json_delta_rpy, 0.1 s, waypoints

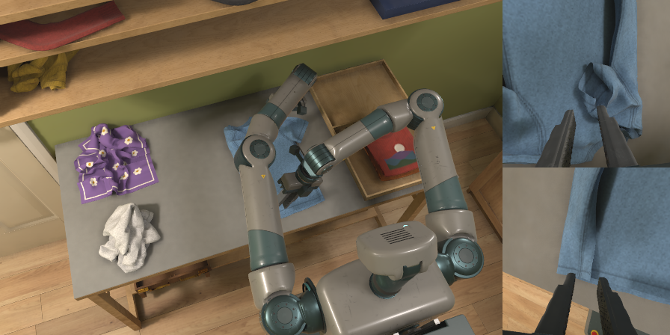R 440 103 873, 0 41 -91, 6 -91 -41, 31. L 733 43 879, 0 41 -91, -9 91 41, 30. Base. Camera -106 368 2191, 47 -14 -87, -30 -95 -1

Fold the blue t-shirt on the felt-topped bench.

{"right": {"position": {"x": 2.1, "y": -33.0, "z": 4.8}, "rotation": {"roll": 0.0, "pitch": -0.1, "yaw": 0.0}}, "left": {"position": {"x": -11.5, "y": 15.5, "z": 3.0}, "rotation": {"roll": 0.1, "pitch": -0.2, "yaw": -0.1}}, "base": {"forward": 0.4, "left": -0.6, "turn_left": 0.0}}
